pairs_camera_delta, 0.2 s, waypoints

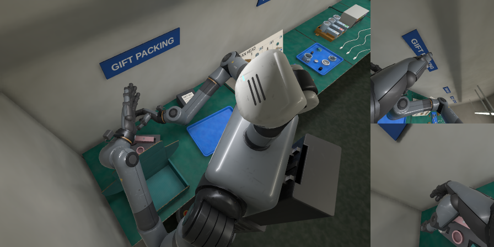R -249 0 944, -82 57 -1, -42 -60 68, 72, tips 17 2 124, 28 91 125, 6 91 124, -13 40 67. L -125 -84 677, 80 -59 10, 53 63 -57, 28, tips 58 -103 74, 33 -143 96, 6 -153 101, -22 -144 97. Base. Camera 1838, 2 -50 -87

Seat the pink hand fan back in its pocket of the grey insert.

R: position x=-21 y=+28 z=+22 rotation rx=+7.7 ry=+4.1 rz=-1.8 grip=-1 thumb thumb_x=+0 thumb_y=+0 thumb_z=+0 index index_x=+0 index_y=+0 index_z=+0 ring ring_x=+0 ring_y=+0 ring_z=+0 | L: position x=+0 y=+0 z=+0 index index_x=+0 index_y=+0 index_z=+0 middle middle_x=+0 middle_y=+0 middle_z=+0 ring ring_x=+0 ring_y=+0 ring_z=+0 | base forward=+0 left=+0 turn_left=+0.0
